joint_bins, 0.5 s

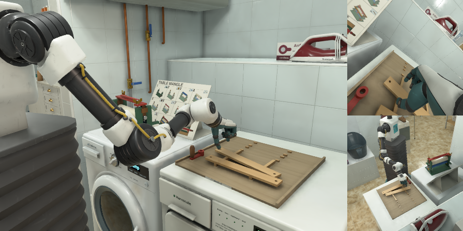R joints 15 29 81 9 -51 25, 551 -483 931, 21 -10 -97, 90 -38 23, 31, tips 15 15 124, 15 78 125, 7 43 74, -10 40 66, -22 39 60. Torso joints 443. Base. Camera -420 -670 1306, 89 37 -26, 38 -93 -2

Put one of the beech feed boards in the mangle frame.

88 195 158 205 99 139 81 128 128 128 128 128 128 128 128 128 128 128 128 128 128 128 128 128 128 128
